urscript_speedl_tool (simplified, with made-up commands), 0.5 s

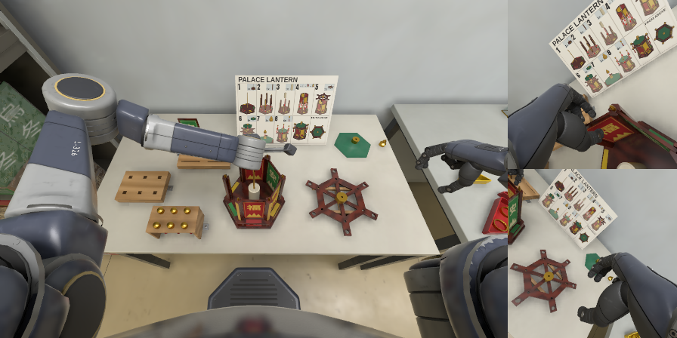R 430 416 244, -1 100 0, -26 -1 97, 52, tips 15 13 124, 24 80 125, 7 80 125, -10 41 66, -21 39 59. L 0 554 398, 1 100 7, 5 7 -100, 12, tips 15 -28 125, 15 -66 125, 6 -44 73, -10 -40 65, -21 -39 58. Base. Head 0 57. Camera 748, 0 84 54, 100 0 0

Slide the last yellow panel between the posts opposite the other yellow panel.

right: speedl(in_tool([0.000, 0.000, 0.000, 0.00, 0.00, 0.00]), a=5)
right: rq_move(116)
right: set_thumb([0.000, 0.000, 0.000])
right: set_index([0.000, 0.000, 0.000])
right: set_middle([0.000, 0.000, 0.000])
right: set_ring([0.000, 0.000, 0.000])
right: set_little([0.000, 0.000, 0.000])
left: speedl(in_tool([-0.087, -0.067, -0.108, -0.03, -0.01, 0.03]), a=5)
left: rq_move(224)
left: set_thumb([0.000, 0.000, 0.000])
left: set_index([0.000, 0.000, 0.000])
left: set_middle([0.000, 0.000, 0.000])
left: set_ring([0.000, 0.000, 0.000])
left: set_little([0.000, 0.000, 0.000])
set_base([0.000, 0.000, 0.000])
set_head([0.00, 0.00])
